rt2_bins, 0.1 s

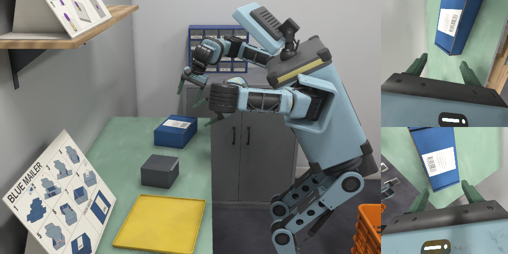R 551 -38 201, 34 -6 -94, 93 -14 34, 80. L 470 96 158, 82 -12 -57, -56 8 -82, 80. Base. Camera 246 1690 751, 16 -91 -37, -99 -17 0

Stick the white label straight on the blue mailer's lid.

1 128 128 128 128 128 128 70 128 128 128 128 128 128 70 128 128 128
